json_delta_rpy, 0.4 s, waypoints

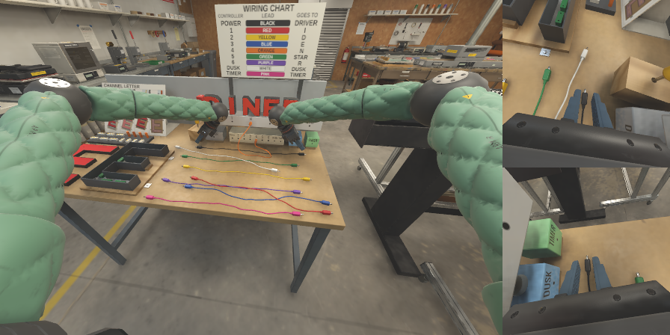R 919 -135 917, 9 -64 -76, -99 -14 0, 24. L 909 407 918, 4 64 -76, 100 -6 0, 21. Base. Head 8 38. Camera 154 15 1371, 77 11 -63, 14 -99 0

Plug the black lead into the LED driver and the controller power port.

{"right": {"position": {"x": 2.8, "y": -2.3, "z": -4.8}, "rotation": {"roll": 0.1, "pitch": -0.3, "yaw": -0.7}}, "left": {"position": {"x": 1.7, "y": 2.4, "z": -5.6}, "rotation": {"roll": 0.0, "pitch": 0.0, "yaw": 0.5}}}
